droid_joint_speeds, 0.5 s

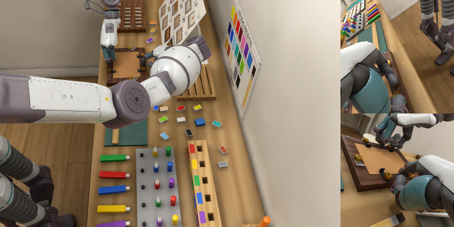R joints 61 -6 -62 41 94 -76 -90, 632 259 13, -11 18 -98, -49 84 22, 0, tips 44 96 117, 40 135 150, 7 50 80. L joints 71 71 -99 97 -59 55 81, 454 385 25, 0 -1 -100, 25 97 -1, 12, tips 27 -34 134, 26 -79 136, 9 -54 93. Torso joints 563. Base. Camera 285 -734 988, 25 60 -76, 94 -34 4

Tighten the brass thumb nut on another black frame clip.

[0.00, 0.00, 0.00, 0.01, 0.00, 0.00, 0.01, 1.00, 0.000, 0.000, 0.000, 0.002, 0.000, 0.000, 0.000, 0.000, 0.000, -0.01, 0.02, 0.02, -0.03, 0.02, 0.03, -0.05, 0.95, -0.005, -0.004, -0.002, 0.000, 0.000, 0.000, 0.000, 0.000, 0.000, 0.000, 0.000, 0.000, -0.002]
